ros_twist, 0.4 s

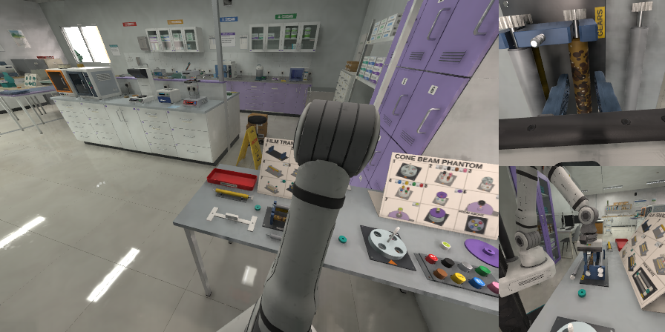R 281 -329 46, 0 0 -100, -68 73 0, 30. Base. Camera 0 105 638, 72 -42 -55, -51 -86 0

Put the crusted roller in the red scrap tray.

twist: {linear: {x: 0.000, y: 0.001, z: -0.001}, angular: {x: 0.00, y: 0.00, z: 0.00}}
gripper: {position: 0.010}
cmd_vel: {linear: {x: 0.000, y: 0.000}, angular: {z: 0.000}}
